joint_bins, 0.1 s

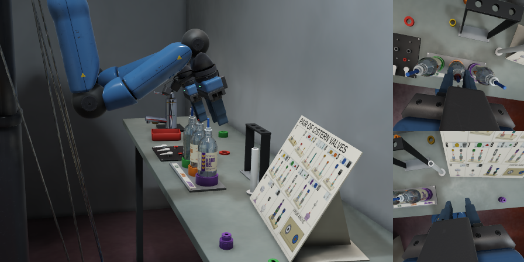R joints 7 2 123 4 -106 -9, 485 -249 1091, 34 2 -94, 7 -100 0, 32. L joints -22 8 105 -7 -94 21, 521 65 1033, 35 0 -94, 0 -100 0, 26. Torso joints 845. Base. Camera 49 -1604 1383, 26 94 -23, 97 -26 2

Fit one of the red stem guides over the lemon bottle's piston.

128 128 128 128 128 128 88 128 128 128 128 128 128 81 128 128 128 128
